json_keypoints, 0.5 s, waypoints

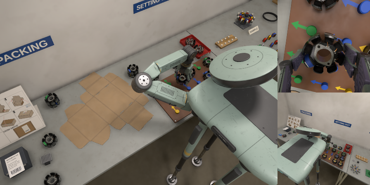R 493 -112 82, 0 1 -100, -95 -31 -1, 81. Base. Camera -113 639 1225, 48 -32 -82, -55 -83 0
{"arm": {"points": [493.2, -113.3, 202.2, 541.4, -95.9, 82.5, 445.6, -127.7, 81.9]}, "base": [0.0, 0.0, 0.000]}

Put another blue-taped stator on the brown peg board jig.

{"arm": {"points": [434.9, -214.6, 197.9, 477.9, -232.2, 78.0, 392.7, -197.3, 77.8]}}
